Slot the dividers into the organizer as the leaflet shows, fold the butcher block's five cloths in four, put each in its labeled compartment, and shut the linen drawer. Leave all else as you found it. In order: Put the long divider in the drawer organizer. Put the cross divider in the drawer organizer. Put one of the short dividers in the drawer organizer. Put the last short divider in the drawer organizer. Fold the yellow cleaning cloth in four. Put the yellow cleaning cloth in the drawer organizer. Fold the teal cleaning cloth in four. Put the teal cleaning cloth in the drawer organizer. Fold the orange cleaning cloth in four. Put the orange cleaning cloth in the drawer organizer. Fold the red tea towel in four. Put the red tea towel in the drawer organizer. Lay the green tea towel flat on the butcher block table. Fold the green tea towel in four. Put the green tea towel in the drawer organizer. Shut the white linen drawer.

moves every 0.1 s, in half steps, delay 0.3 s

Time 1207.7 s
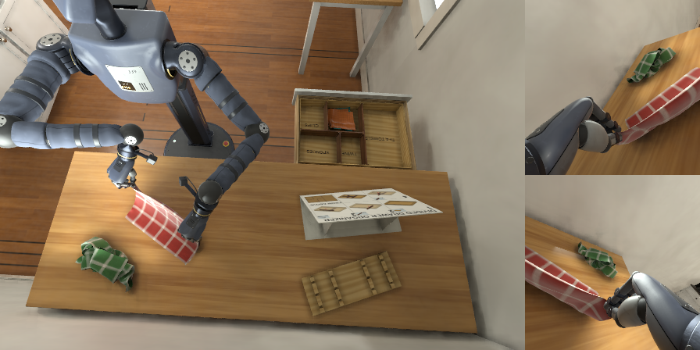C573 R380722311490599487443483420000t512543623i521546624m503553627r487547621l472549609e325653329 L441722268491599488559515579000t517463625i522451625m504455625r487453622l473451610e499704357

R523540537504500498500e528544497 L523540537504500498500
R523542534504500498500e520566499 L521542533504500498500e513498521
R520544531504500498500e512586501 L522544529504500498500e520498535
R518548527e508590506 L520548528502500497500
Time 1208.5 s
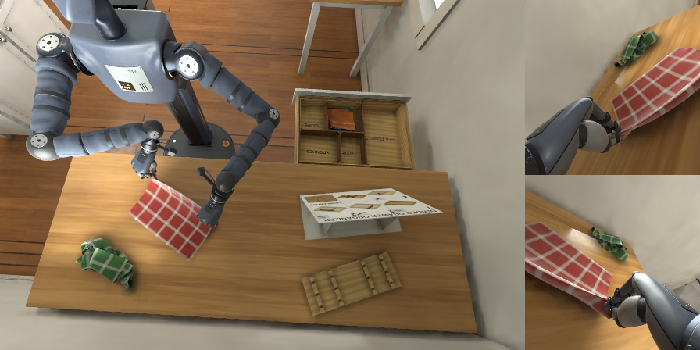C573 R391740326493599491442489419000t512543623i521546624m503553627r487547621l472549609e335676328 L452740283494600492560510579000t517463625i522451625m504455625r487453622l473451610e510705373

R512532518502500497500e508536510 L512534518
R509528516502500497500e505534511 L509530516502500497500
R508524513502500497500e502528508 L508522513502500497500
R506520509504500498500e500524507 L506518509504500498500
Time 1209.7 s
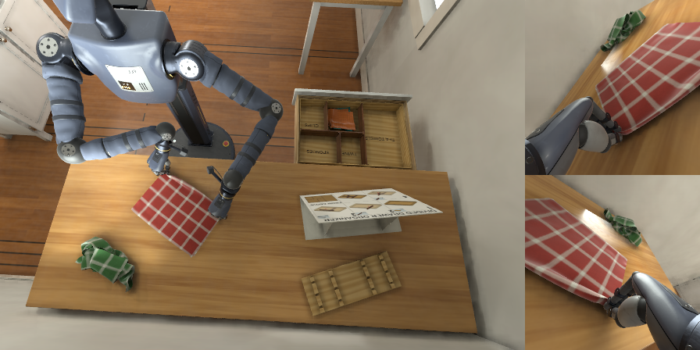C573 R397756335498600497442497419000t512543623i521546624m503553627r487547621l472549609e338696334 L458757292499600498560502580000t517463625i522451625m504455625r487453622l473451610e512705380

Rt503498499i501509502m501504498r500509501l498509501 Lt499496497i499496500m500490500r499489501l498490501
Rt503485501i501522503m501510498r499519501l499520501 Lt498510499i499484502m500476503r499477502l498482501
Rt503480501i500524501m501514499r500520500l500522500 Lt498515500i500481501m500473503r499476501l500482500
Rt502482502i499518500m500514500r500515500l501515499 Lt499516500i499479500m500484500r501486499
Rt500491501i499513498m500511500r501508499l501507499 Lt500508500i500487498l501493499
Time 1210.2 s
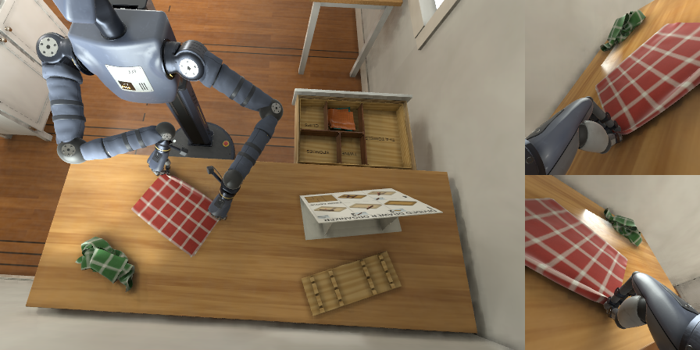C573 R397757335498600497442497418000t512542623i521549625m504555626r487552622l471554610e338696334 L458757292499600498560502580000t516463625i521449626m504450625r487446622l471445610e512705380

Ri499508498m500505500l501503499 Li500494498l501495499
Rm500501500 Li500499499
hold
hold
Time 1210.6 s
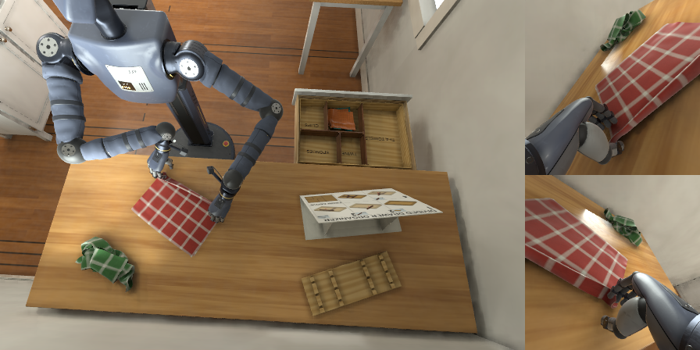C573 R397757335498600497442497418034t515522625i521572625m504572625r488571622l472573610e338696334 L458757292499600498560502580034t515478624i521428626m504429626r487428622l472429610e512705380

Ri499500500
Ri500499501m500499500
Ri500498501
hold
R498496499i500498500 L500496500
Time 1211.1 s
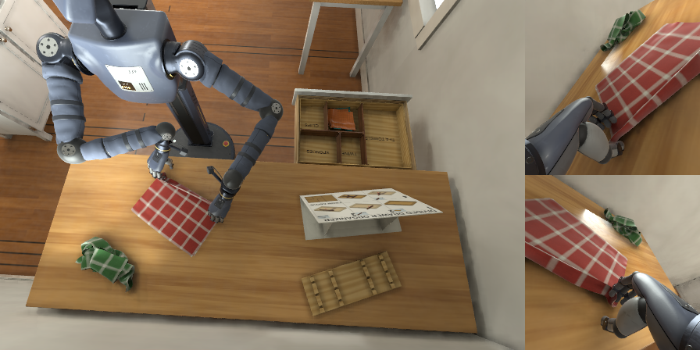C573 R397757335498600497442497419036t515522625i520575624m504572626r488572621l473574609e338696334 L458757292499600498560502580034t515478624i521428625m504429626r487428622l472426609e512705380

R499488497i501498500e501488496 L500488500
R501478496e501476491 L500478500
R501470496e502470489 L499468497
R499472494e501472491 L499472497
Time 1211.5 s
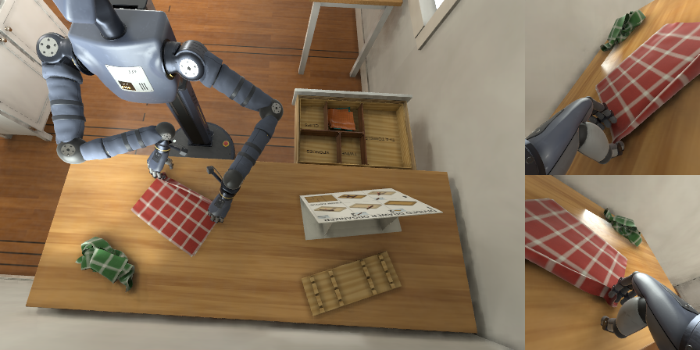C573 R397756334498600497442497419035t515522625i520573625m504571626r488572621l473574609e338696334 L458756292499600498560502580034t515478624i521428625m504429626r487428622l472426609e512705380

L501486498
hold
hold
hold
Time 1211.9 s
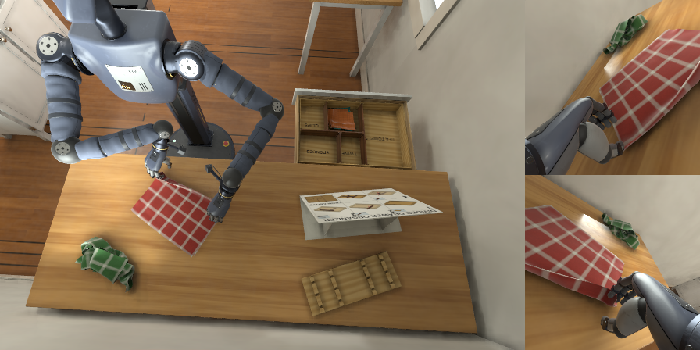C573 R397751333498600497442497419034t515522625i521572625m504571626r488572621l473574609e338691332 L458751291499600498560502580034t515478624i521428625m504429626r487428622l472426609e513703380

R501502503500496500500
R503506507500494500500e499510502
R502510511500490500500e499516504
R504512515500488500500e498518506
R505510513500488500500e498518506
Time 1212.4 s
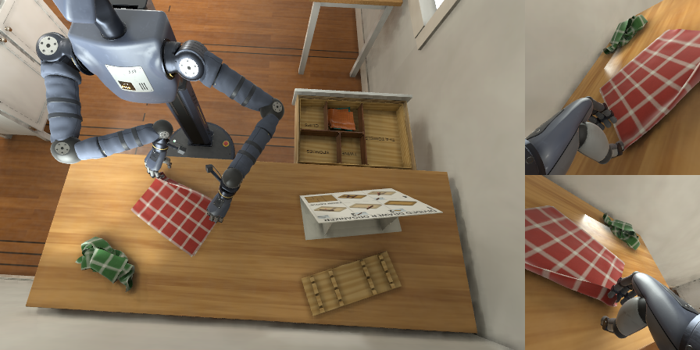C573 R397751334498600497444497417034t515522625i521572625m504571626r488572621l473574609e338690332 L458751291499600498560502580034t515478624i521428625m504429626r487428622l472426609e513703380

R504512515500488500500e498518506 L499500502
R504512515500488500500e497516505
R505512513500488500500e498516506
R504510512500490500500e496518507
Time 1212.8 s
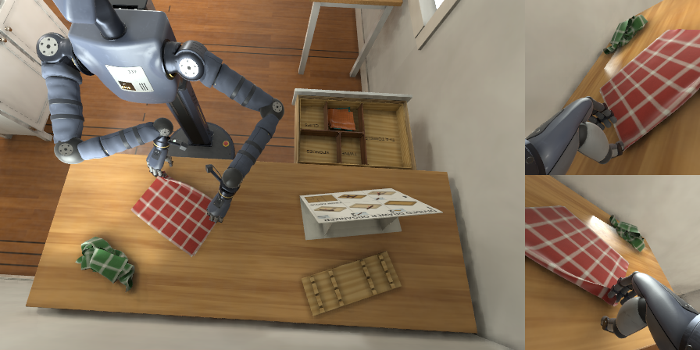C573 R398753336498600497451497413034t515522625i521572625m504571626r488572621l473574609e338694333 L458751291499600498560502580034t515478624i521428625m504429626r487428622l472426609e513703380

R502508511501492498500e496516507
R503508509501492498500e496516507
Re497518508
R501502503500498500500
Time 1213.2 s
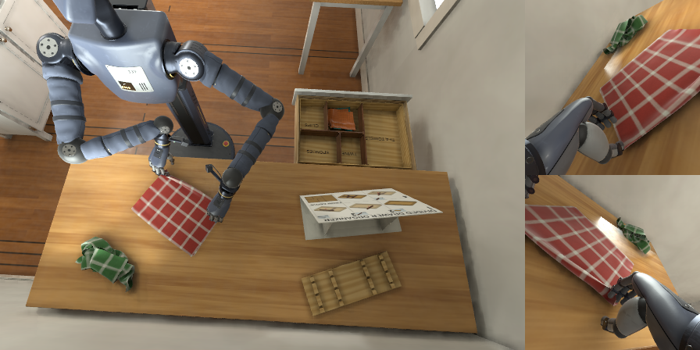C573 R399756339499600497458497409034t515522625i521572625m504571626r488572621l473574609e337698334 L458751291499600498560502580034t515478624i521428625m504429626r487428622l472426609e513703380

hold
hold
R500500500
Ri500497501m500504500
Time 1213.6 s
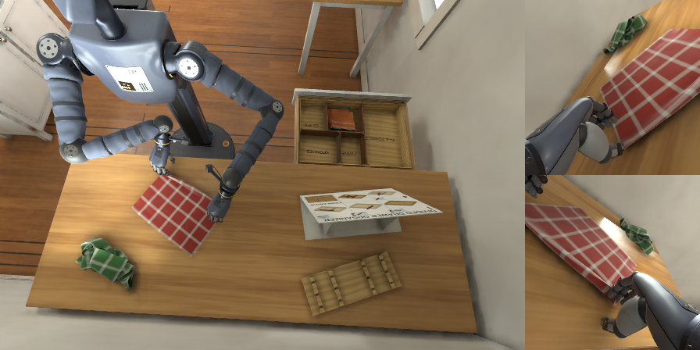C573 R400757340499600498461498408034t515522625i521572625m504571626r488572621l473574609e336701335 L458751291499600498560502580034t515478624i521428625m504429626r487428622l472426609e513703380

Ri501497501
Rm500504500
Ri500497501m500505500
Ri500497501
Rm500505500
Ri500497500m500505500
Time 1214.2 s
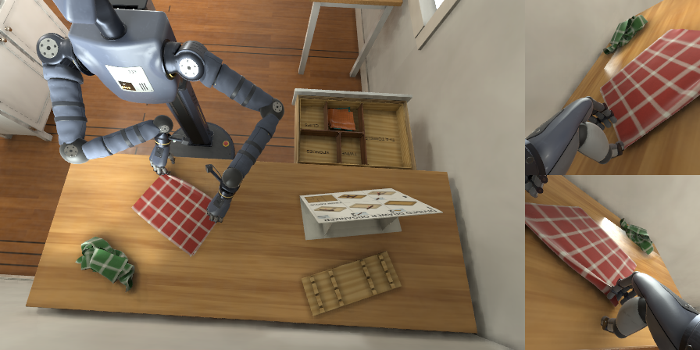C573 R400757340499600498461498408035t515522625i522569626m504575626r488572621l473574609e336701335 L458751291499600498560502580034t515478624i521428625m504429626r487428622l472426609e513703380

Ri499497500
Ri499497500
Ri500496500
Ri500495499
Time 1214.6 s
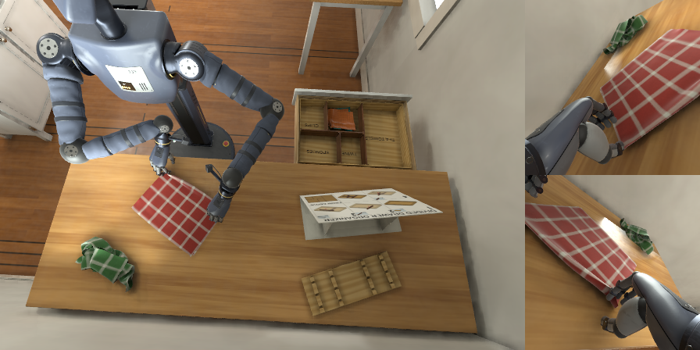C573 R400757340499600498461498408036t515522625i522566627m504581626r488572621l473574609e336701335 L458751291499600498560502580034t515478624i521428625m504429626r487428622l472426609e513703380

Ri500494499
Ri499494499
hold
hold
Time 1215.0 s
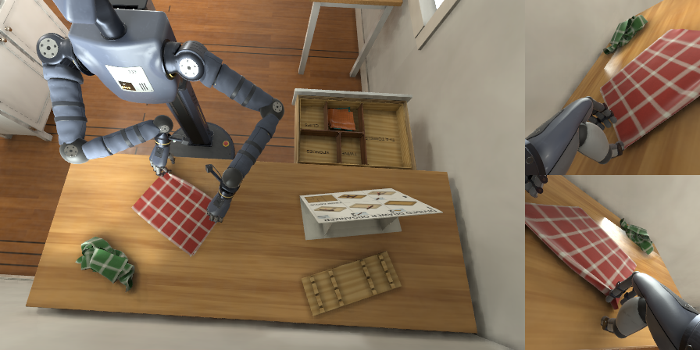C573 R400757340499600498461498408035t515522625i522561627m504583626r488572621l473574609e336701335 L458751291499600498560502580034t515478624i521428625m504429626r487428622l472426609e513703380

hold
R501498506
R505496511i500501500e511492498
R507492514500496500500e513484495
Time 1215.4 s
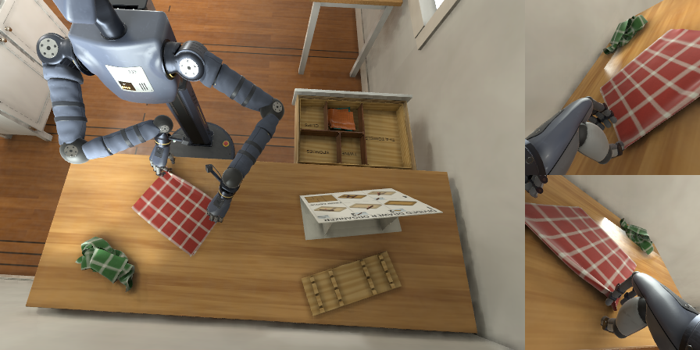C573 R400757340499600498461498408032t515522625i521555626m504583626r488572621l473574609e336701335 L458751291499600498560502580034t515478624i521428625m504429626r487428622l472426609e513703380

R507486514500492500500e512482493
R504478512500490500500e507480493
R502468508500490500500e504474491
R501458503500486500500i500499500e499466487
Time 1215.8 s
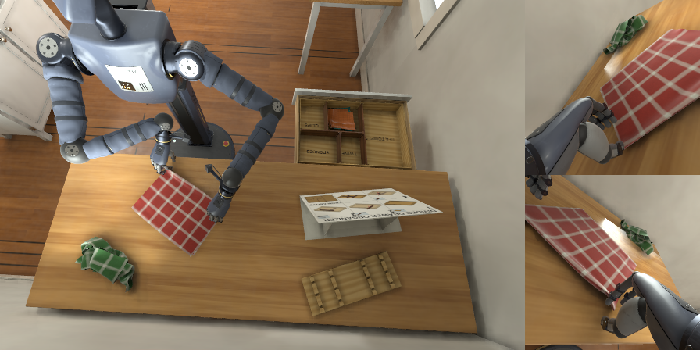C573 R401756342499600498462497407032t515522625i521556626m504583626r488572621l473574609e338699335 L458751291499600498560502580034t515478624i521428625m504429626r487428622l472426609e513703380

R498454499500484500500
R499470497500490500500
R498488499
hold
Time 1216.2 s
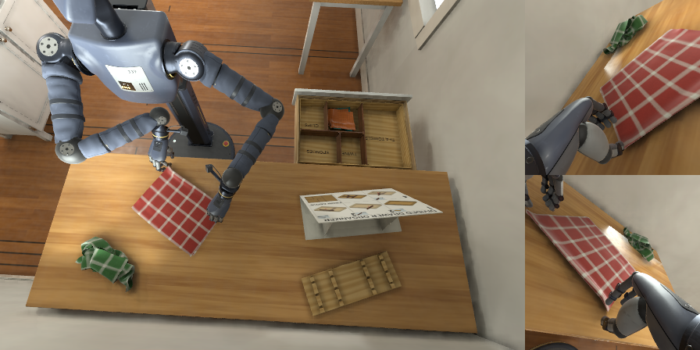C573 R401748344500600497471497404032t515522625i521556626m504583626r488572621l473574609e339694333 L458751291499600498560502580034t515478624i521428625m504429626r487428622l472426609e513703380

Ri500501500
R499500497500498500500t500499500i500512500m500489500r500501500l500501500 L500498500t500501500i500499500m500499500r500499500l500499500
R498494489502496501500i500518500 L500486500
R495488479502492501500i500515500e475498498 L500472500
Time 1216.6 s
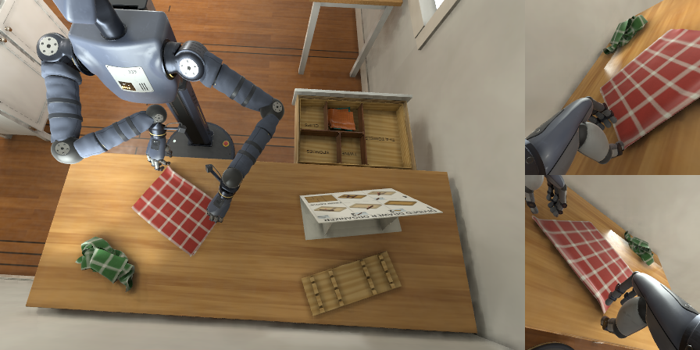C573 R401745344500600497474497404032t515522625i521555626m504583626r488572621l473574609e338691332 L458751291499600498560502580034t515478624i521428625m504429626r487428622l472426609e513703380

R491480467501488498500e461496498 L497462501500498500500
R489476459501482498500e451482494 L497458501500494500500
R487476451503478499500e448466491 L499460502500488500500
R490478447503474499500 L498466503502482501500
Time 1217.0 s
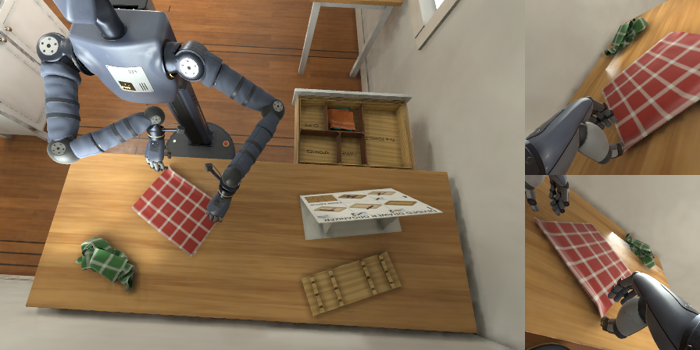C573 R400744340499600498478498402036t515521625i521572626m504572626r488573621l473575609e335690331 L458747291499600498560502580036t515479624i521427625m504428626r487427622l472426609e514702379

R492484447501472498500 L495476504502474501500
R494490448501472498500 L494484506500470500500
R495496451499470497500 L493490507501468498500
R496500452499470497500 L493490507501466498500
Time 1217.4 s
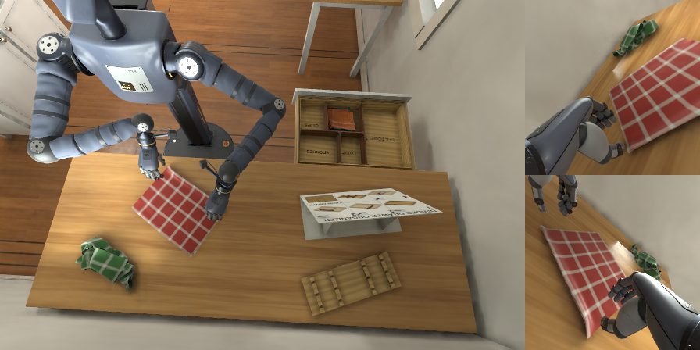C573 R398739330500600500495500400036t515521625i521573626m504572626r488573621l473575609e325684330 L458739292499600499551502586036t515479624i521427625m504428626r487427622l472426609e515700379

R496502452499470497500e459480507 L493492507501466498500
R497500455499470497500e462476506 L491494506502466501500
R497500455499470497500e464482507 L486498510502468501500
R498502453501470498500 L480500515500468500500
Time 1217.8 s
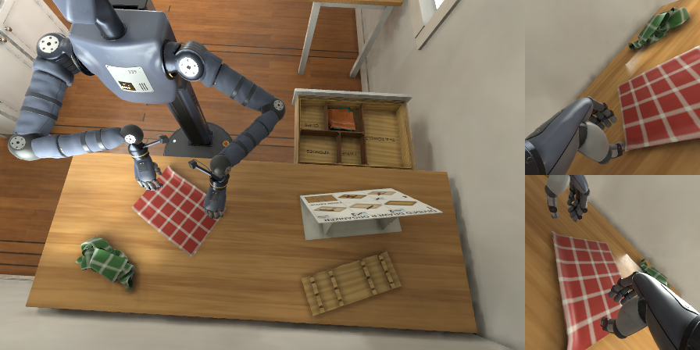C573 R397738319501600500517500401036t515521625i521573626m504572626r488573621l473575609e314680330 L456737293500600499529501596036t515479624i521427625m504428626r487427622l472426609e514701379

R496500452501470498500 L475502519500466500500
R496500452499472497500 L469506520500466500500
R497500455499472497500 L468506522500468500500
R497502455499470497500 L468506522499468502500
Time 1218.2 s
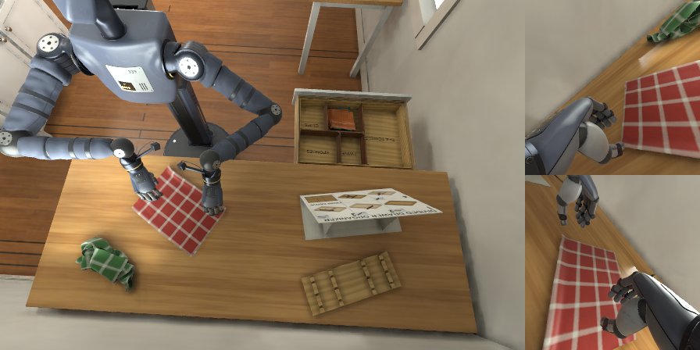C573 R397739309502600501539500408036t515521625i521573626m504572626r488573621l473575609e307676332 L453736296499600499505501600036t515479624i521427625m504428626r487427622l472426609e511705377

R498502453498470499500 L468506522499466502500
R498500453498470499500e498480499 L468506522500466500500
R498500453499470497500 L468506522500468500500
R496500452499470497500 L467506521499468502500
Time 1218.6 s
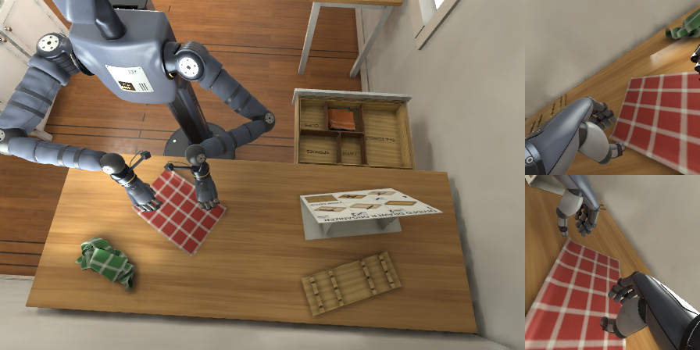C573 R396739298503600501560500420036t515521625i521573626m504572626r488573621l473575609e303674333 L446738301498600498477502597036t515479624i521427625m504428626r487427622l472426609e503714372

R496500452499470497500 L467508521499466502500
R498500453499470497500 L467506521499468502500e454520472
R500504457498474499500 L468506519500472500500e491470448
R501508462498478499500 L467508517500476500500e520412420
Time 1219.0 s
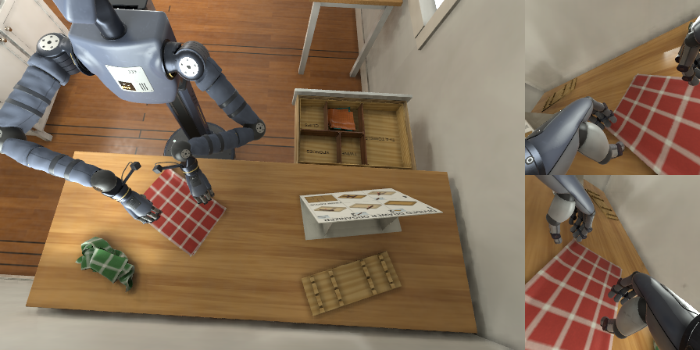C573 R396739289503600502575499433036t515521625i521573626m504572626r488573621l473575609e303671333 L440739305498600497456502590036t515479624i521427625m504428626r487427622l472426609e496720369

R503518466500480500500 L478514514500478500500e523398419
R507526468500480500500 L479524513502480501500e503432442
R508534474500484500500 L476532510502486501500e487468462
R509534480498488499500 L476534508502492501500e480496479
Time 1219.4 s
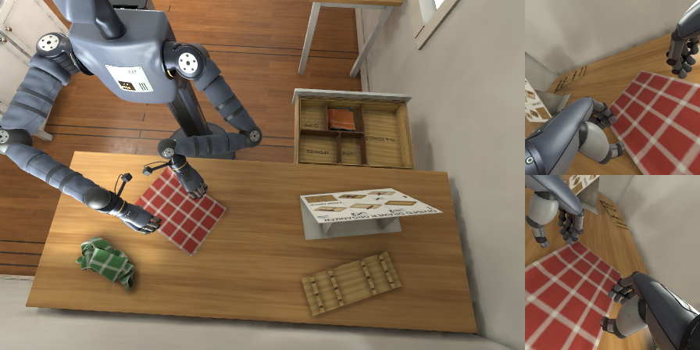C573 R396740280504600503585498448036t515521625i521573626m504572626r488573621l473575609e307673332 L433740309498600495439503579036t515479624i521427625m504428626r487427622l472426609e492714358

R509532487498492499500 L481530504
R507524490500494500500 L486524503
R504518493 L489520502
R504514493498498499500 L490516501
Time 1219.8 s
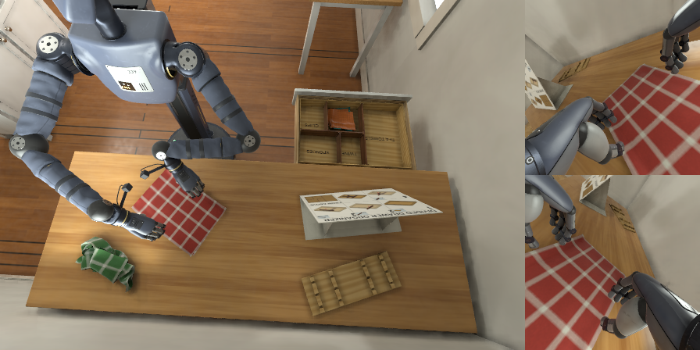C573 R398748274504600503591497458036t515521625i521573626m504572626r488573621l473575609e314683331 L428748311498600495432502573036t515479624i521427625m504428626r487427622l472426609e489707349

R503512495498498499500 L493512500
hold
R500500500
hold
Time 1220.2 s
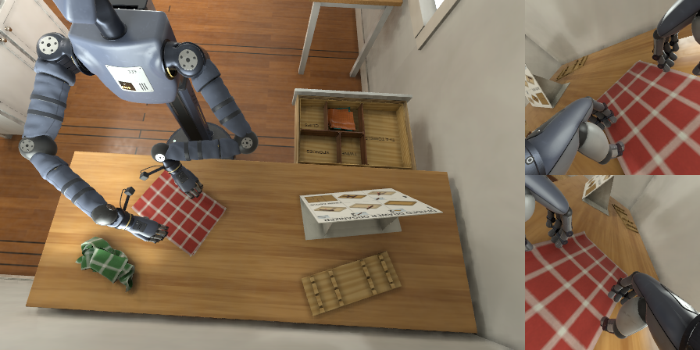C573 R399751273505600503592497460036t515521625i521573626m504572626r488573621l473575609e317685331 L426751311498600496432502573036t515479624i521427625m504428626r487427622l472426609e488708349

hold
hold
hold
R498500499
hold
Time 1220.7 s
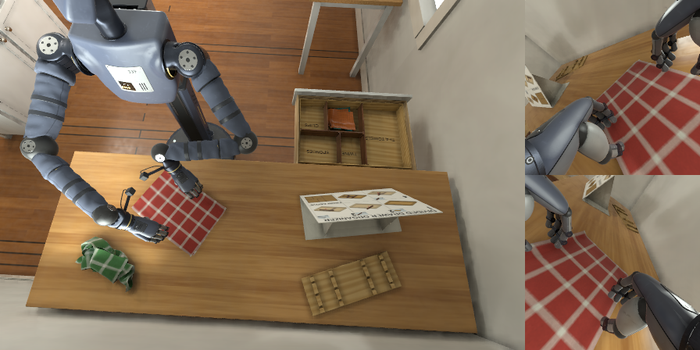C573 R399752273505600503592497460036t515521625i521573626m504572626r488573621l473575609e317686331 L425752311498600496432502573036t515479624i521427625m504428626r487427622l472426609e488709349

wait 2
R502510504 L501512503
R506522509 L502524504
R508528510 L504528505
R506526509 L504526505
R503522507 L502522504
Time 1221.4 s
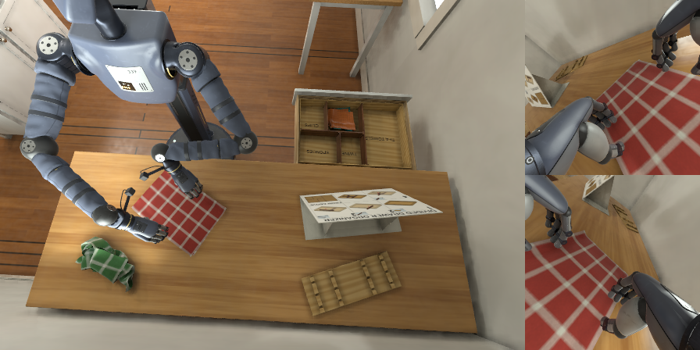C573 R399752273505600503592497460036t515521625i521573626m504572626r488573621l473575609e317686331 L425752311498600496432502573036t515479624i521427625m504428626r487427622l472426609e488709349

R502518504 L502518501
R501514503 L500512500
R502508501 L500508500
R502504501 L500506500
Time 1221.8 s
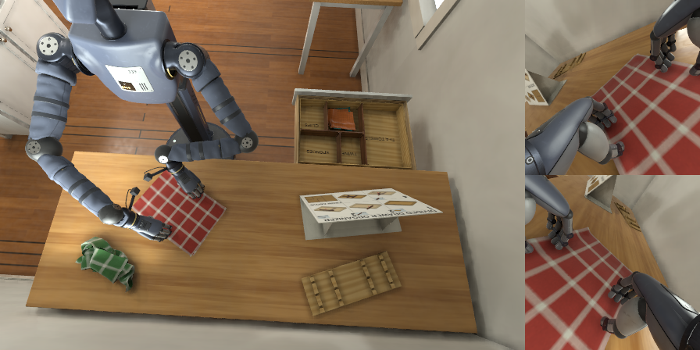C573 R400758275504600503592497460036t515521625i521573626m504572626r488573621l473575609e318690332 L426758312498600496432502573036t515479624i521427625m504428626r487427622l472426609e488711351

R500506500 L500506500
hold
Rt501500500
Rt501500500
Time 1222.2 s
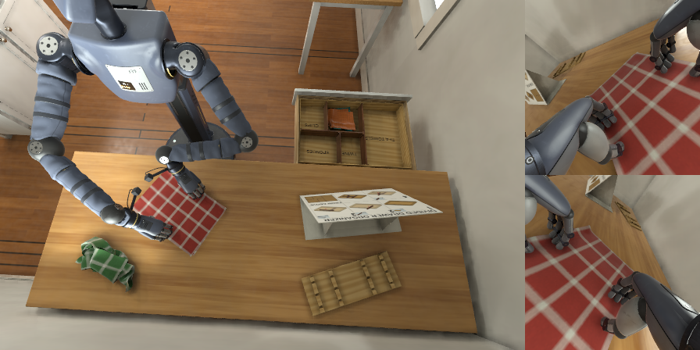C573 R400759275504600503592497460036t514521625i521573626m504572626r488573621l473575609e319691332 L426759312498600495432502573036t515479624i521427625m504428626r487427622l472426609e488711351

Rt501500499 Lm501499499
Rt501505500i500494500m500495500r500496500l500495500 Lt500496500i500504500m500504500r500505500l500504500
Ri500493500m500494500 Lt500495500i500505500m500505500r500506500l500505500
Ri500493499r500496500l500495500 Li500505500r500506500l500505500
Rt500505500i500493500m500494500r500496500l500495500 Lt501495500i500505500m500505500r500506500l500505500
Rt500506500i500494500m500494500r500496500l500495500 Lt501495500i500505500m500505500r500506500l500505500
Rt500506500i500495500m500494500r500496500l500495500 Li500505500m500505500r500506500l500505500
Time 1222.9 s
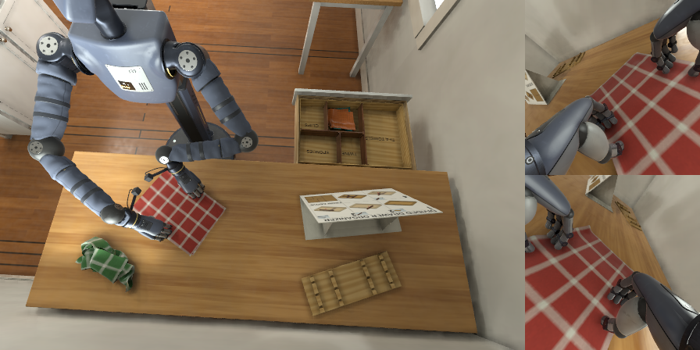C573 R400759275504600503592497460029t515523625i521567626m504568626r488569621l473571609e319691332 L426759312498600496432502573031t514477624i521431625m504431625r487432622l472430609e488712351

Rt500506500i500493500m500494500r500496500l500495500 Lt500495500i500505500m500505500r500506500l500505500
Rt500507500i500494500m500494500r500496500l500495500 Lt500494500i500505500m500506500r500506500l500505500
Rt500508499i500494499m500494499r500496500l500495500 Lt500494500i500505500m500506500r500506499l500505500
Rt500509499i500493499m500493499r500496500l500495500 Lt500493500i500506500m500506500r500506499l500505500
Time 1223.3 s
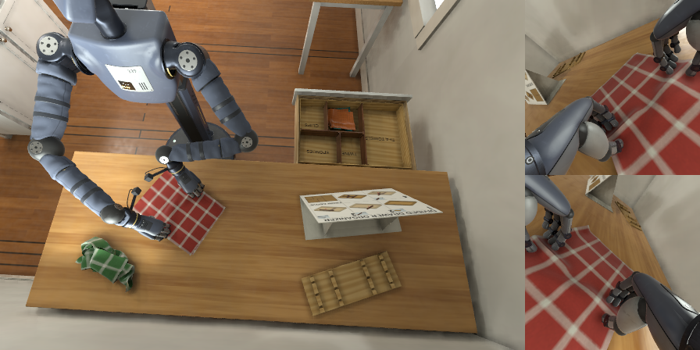C573 R400759275504600503592497460018t515527625i521560626m504561626r488565621l473565609e319691332 L426759312498600496432502573022t515474625i521437625m504436626r487439622l472435609e488712351

Rt500508499m500494499r500496500l500495500 Lt500497499i500506499m500506499r500506500l500505500
Rt500507500i500495500m500495500r500496500l500495500 Li500507499m500506499r500505500l500505500
Rt500502499i500494499m500495500r500496500l500495500 Li500506499m500507499r500505500l500505500
R500506500m500495500r500496500l500495500 Li500505500r500504500l500505500
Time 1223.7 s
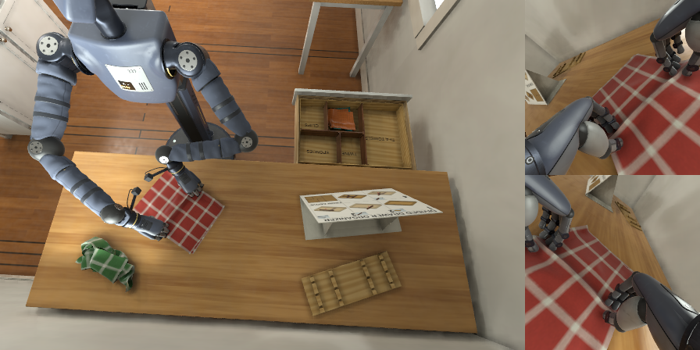C573 R400759275504600503592497460005t515533625i521553626m504554625r488560621l473559609e319691332 L426759312498600495432502573014t515471625i521442626m504442626r487446621l472442609e488711351

Rt500510498m501498499r500490500l500494500 Li500505500m500506500r500503500l500505500
Rt501515496i499496498m501499498 Li500504499m500506500l500504500
Rt501518495i499495498m501499498 Lt500497500m500501500
Rt501516495i499494498m500498499 Lt501492499i500502499m500501499
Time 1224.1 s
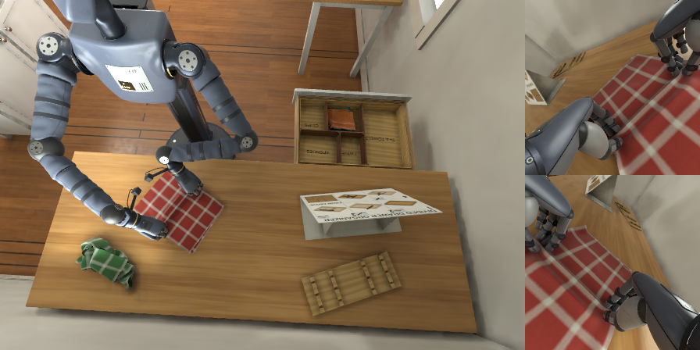C573 R401759275505600503592497460001t515532625i521549625m504549626r488555621l473552609e319691332 L426759312498600495432502573007t515471624i521449626m504447625r487452622l472448609e488711351

Lt501488497i500502499m500502498
Lt501485497i500503499m500503499
Lt501486496
Li499504498m501503499
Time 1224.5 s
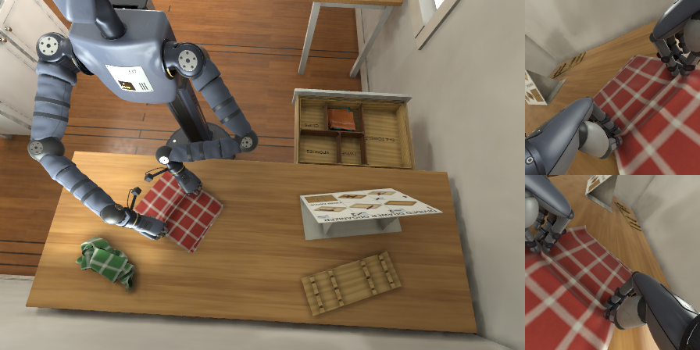C573 R401759275505600503592497460000t515536625i521549625m504549625r488547621l473549609e319691332 L426759312498600495432502573001t515468625i521455624m504450625r487453621l472451609e488711351

Lt501487496i499506498m501504499
hold
hold
hold
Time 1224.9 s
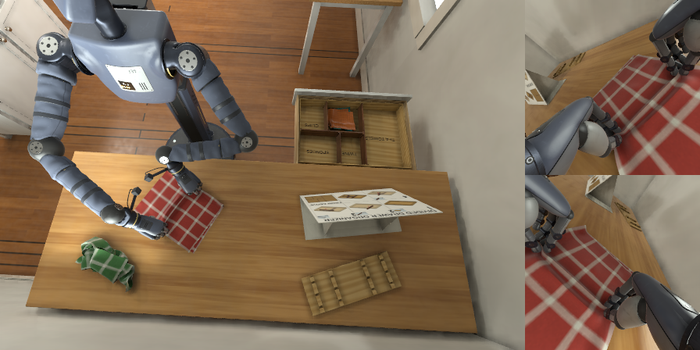C573 R401759275505600503592497460000t515536625i521549625m504549625r488547621l473549609e319691332 L426759312498600495432502573000t515466624i521453625m504451625r488454621l472451609e488712351

R498502499t502518494i500492497m500497499 L500502500t501484495i499508497m500504498
R498496499t502519493i500491496m500497498e501488496 L500496500t501483495i499509497
R498488499 L500488500
R499482502t501518493m501497498 L500480500t501483494m500504498
R499474502t501517494 L499474502i498510496
R500470500 L499472502m501504498e502486489
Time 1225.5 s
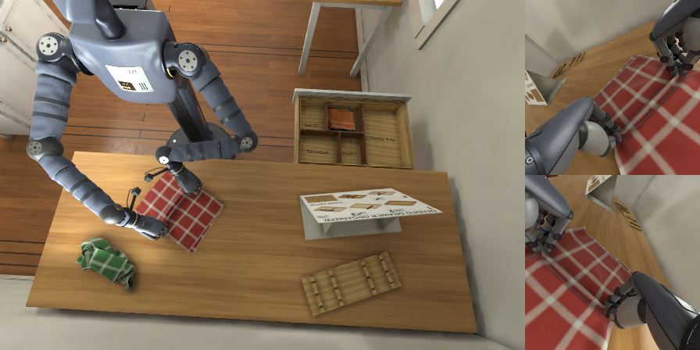C573 R401758275505600503592497460000t516539624i522550626m504549625r488547621l473549609e319690332 L426759312498600496432502573000t515465624i522452625m504452625r487453621l472451609e488711351

R500472500 L500472500
R500474500 L502474501
R500478500 L500480500
R500486500 L500486500
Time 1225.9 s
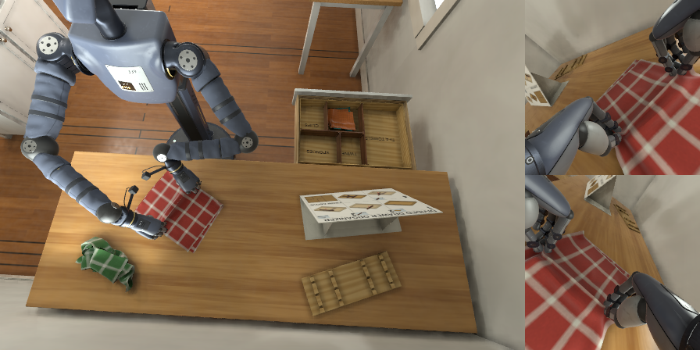C573 R401753275505600503592497460000t516540624i523551626m505549625r488547621l473549609e317686331 L426753312498600495432502573000t515464624i522452625m504453625r487453622l472451609e488710350

hold
R500498500
hold
hold
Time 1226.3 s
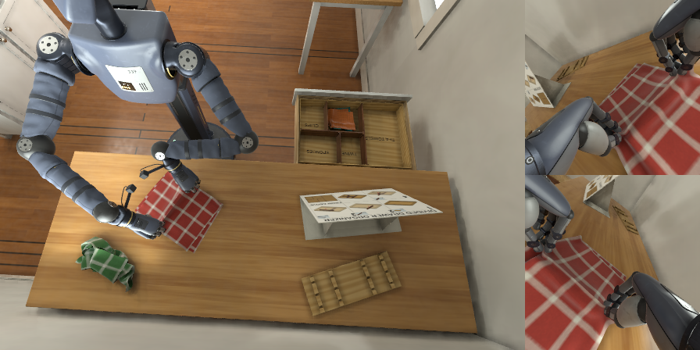C573 R401749275505600503592497460000t516540624i523551626m505550625r488547621l473549609e316684331 L426749312498600495432502573000t515464624i522452625m504453625r487453622l472451609e488708349

R501502503503500499500
R504504505506500499500
R508508510507500497500
R508510513511500495500
R508510513511500495500
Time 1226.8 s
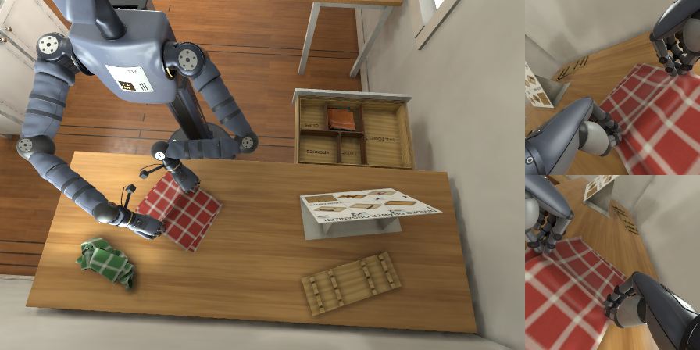C573 R401749275505600504592497460000t516540624i523551626m505550625r488547621l473549609e317684331 L426749312498600496432502573000t515464624i522452625m504453625r487453622l472451609e488708349

R508510513511500495500
R510512514509500497500
R510516514509500497500
R510518514
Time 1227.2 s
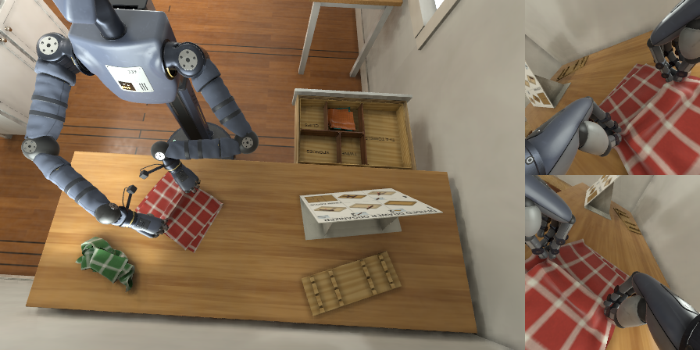C573 R403751278508599511592497460000t516540624i523551626m505550625r488547621l473549609e318687331 L426750312498600496432502573000t515464624i522452625m504453625r487453622l472451609e488708349

R508520513
R508518510
R504514508
hold
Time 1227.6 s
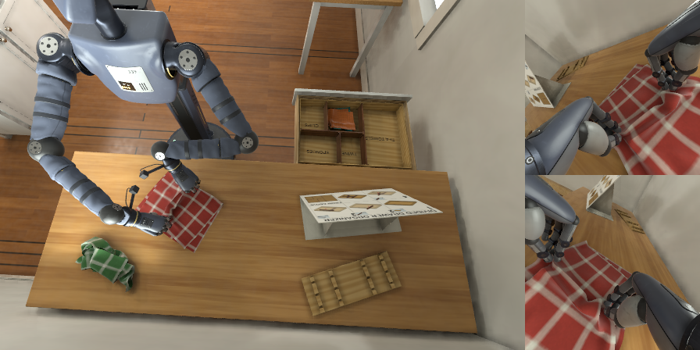C573 R405755281510598516592497460000t516540624i523551626m505550625r488547621l473549609e320690332 L426750312498600496432502573000t515464624i522452625m504453625r487453622l472451609e488708349

hold
hold
hold
Rt500513495i498493497m500499499r499503501l499502501
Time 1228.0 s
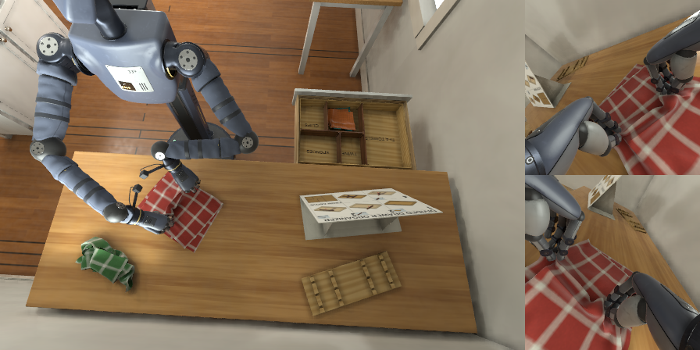C573 R406757282510598516592497460000t516540624i523551626m505550625r488547621l473549609e320691332 L426750312498600496432502573000t515464624i522452625m504453625r487453622l472451609e488708349

Rt499499499i499506501m499510501r499512501l497511502
Rt499483500i500520500m499522501r499522502l498523501
Rt500478500i500523500m500525501r500522500l501526499
Rt500479501i499519499m500517500r501520499
Rt500490500r501511499
Rl501503499
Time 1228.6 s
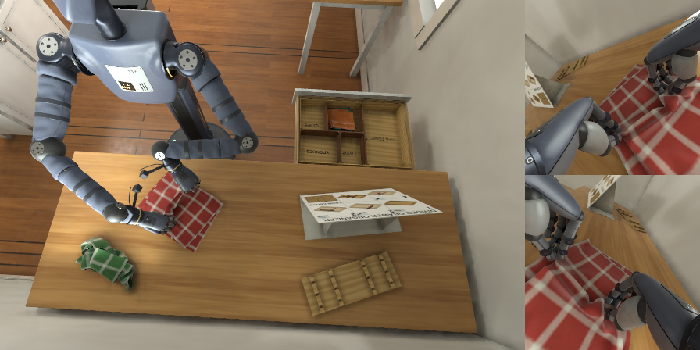C573 R405757282510598516592498460015t515532624i522562626m504564626r487562623l470565611e320691332 L426750312498600496432502573000t515464624i522452625m504453625r487453622l472451609e488708349

R500500500
Rl500501500
hold
hold
hold
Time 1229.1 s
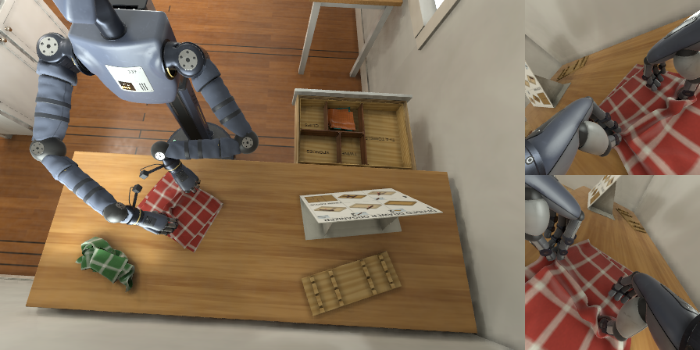C573 R405757282510598516592497460043t515518624i521576625m504576625r488577622l473579609e320691332 L426750312498600496432502573000t515464624i522452625m504453625r487453622l472451609e488708349

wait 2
R500490500
R501480498
R501472496e496478495
R499470494
R493476488496504502500
R488486482492506504500
